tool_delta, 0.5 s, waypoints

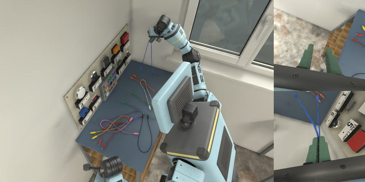R 116 866 1168, -30 91 30, -94 -21 -27, 3. L -177 986 269, -41 91 10, 25 1 97, 28. Base. Camera 1279, 1 78 63, 100 -1 0

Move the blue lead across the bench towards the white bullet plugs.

R459436541498479565497 L500501500 B500500500
